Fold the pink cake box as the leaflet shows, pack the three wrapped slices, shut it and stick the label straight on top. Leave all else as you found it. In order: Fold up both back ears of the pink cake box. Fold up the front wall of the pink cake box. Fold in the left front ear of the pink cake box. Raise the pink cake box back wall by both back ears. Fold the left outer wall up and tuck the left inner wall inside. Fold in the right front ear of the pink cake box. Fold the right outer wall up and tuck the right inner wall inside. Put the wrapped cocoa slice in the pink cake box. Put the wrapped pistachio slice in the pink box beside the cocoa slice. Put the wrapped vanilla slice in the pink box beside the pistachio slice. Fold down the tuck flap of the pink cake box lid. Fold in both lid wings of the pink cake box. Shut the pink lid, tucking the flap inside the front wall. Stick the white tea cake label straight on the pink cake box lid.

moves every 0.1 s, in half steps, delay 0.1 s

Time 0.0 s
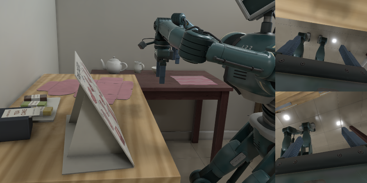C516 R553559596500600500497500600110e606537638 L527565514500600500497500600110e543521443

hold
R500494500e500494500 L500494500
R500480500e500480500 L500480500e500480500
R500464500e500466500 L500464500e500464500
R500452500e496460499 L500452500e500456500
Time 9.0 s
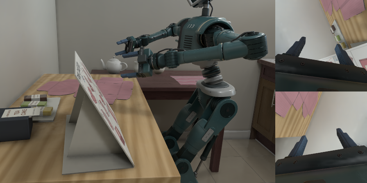C516 R468555676418522447512416447084e571525750 L487554529408522532500582443084e603523482

R456532534447552461500 L485520438556446477500
R455544536439562452500e446492491 L481532437568438472500e491504498
R463554527438562449500e440486486 L484542449570438469500e467510497
R475552513438560449500e435486482 L484550465575436465500e450510496
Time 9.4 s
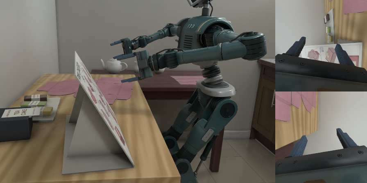C516 R459563682410533471470405487084e560524748 L484558516405530506529595486084e600524481

R486560499439560445500 L490560487577438463500e439508500
R498552480442558444500 L492556514575440465500e432506503
R508544463443558443500 L495552536575442462500e422506505
R520532445446556443500 L496544563573444458500
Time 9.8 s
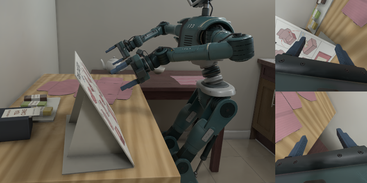C516 R457573682418555488445426538084e549522744 L482569514416553490543577546084e590525481

R531520431450556443500 L500532584570446456500
R544504420457554444500 L510514604561448454500
R555488413464552442500 L520498617554450451500
R567470410472550442500 L531478626545450449500e392484545
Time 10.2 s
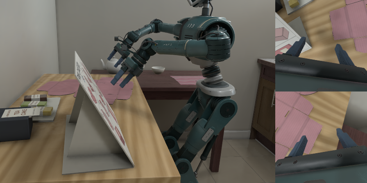C516 R464577666447584492451476584084e531516732 L482575534445584496529524593084e564526487

R569462415479548446500 L534468623534454450500e393476553
R512486439488540460500 L487486589520470468500e406488556
R441522462492532474500e441504429 L427516555509488489500e422506558
R397544476495526481500e442514424 L390534534504498501500e429514556
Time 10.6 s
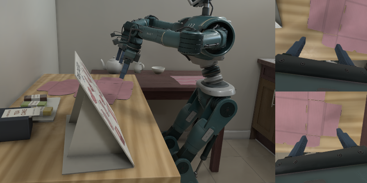C516 R471572651475597494477500597084e518513719 L483572556471596503505498600084e544524498

R389546479497524485500 L383534530503500505500
R394544480497524488500 L387532528504500508500
R396546480496524489500 L388532527504500508500
R409562487496518492500 L388534527502500507500
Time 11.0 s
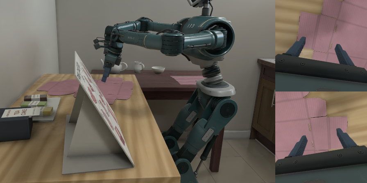C516 R449582646486599495496505600084e507519699 L459578562469595506504496600084e530528513

R430580496498512496500 L388536527502500507500
R459564501 L403556521501500508500
R482530504 L426576511e469534575
L458562502e486526547
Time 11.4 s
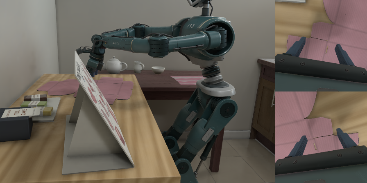C516 R437594644490599494504507600084e504527688 L437588568466594507504494600084e521534531

L481526498e495510519
hold
hold
hold
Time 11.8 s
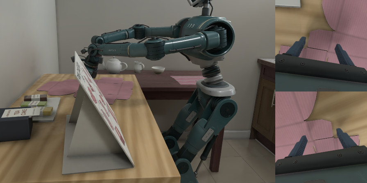C516 R436595644489599494504506600084e504527689 L433594568465593507504494600084e520535533

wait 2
L500502497
hold
L498500499
hold
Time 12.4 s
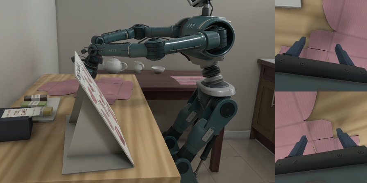C516 R436595644489599494504506600084e504527689 L433594567464593507504494600084e520535533

hold
R500510500 L498508499
R496532502 L495532496
R494544501 L492544497
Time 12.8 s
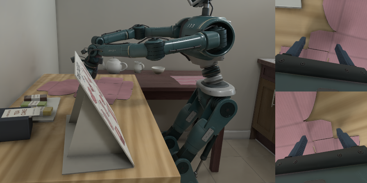C516 R436597644489599494504506600084e504529688 L433597567464593507504494600084e520536534

R497532500 L494532498
R498514499 L497512500
R498512499 L499512502
R499512494 L501512506
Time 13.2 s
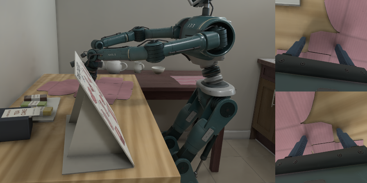C516 R436601644489599495504506600084e504531686 L432600567464593506504495600084e520538536

R499510484 L502510517
R504508482497498498500 L512508527502498494500
R518506494497494495500 L535508540504496485500
R533506513496490492500 L555510543506492477500
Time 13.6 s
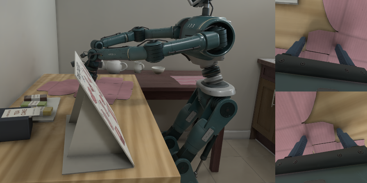C516 R436601643490599496502505600084e504531686 L434600570467594505502496600085e519538537

R540506526496490492500 L566514542504490472500
R539506528496488492500 L571514543505490471500
R541508529497488490500 L571514545507490472500
R541508529499490492500 L573512547508490471500
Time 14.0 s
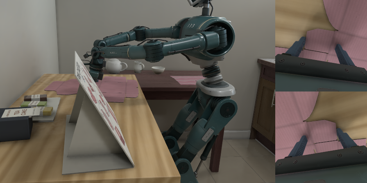C516 R443601648495600494495505600084e505530693 L445601576481598503496496600085e519538537

R541508529499490492500 L573512549508490471500
R536508525499492492500 L562510544508490473500
R522506514498494493500 L541510532
L517508521508496493500
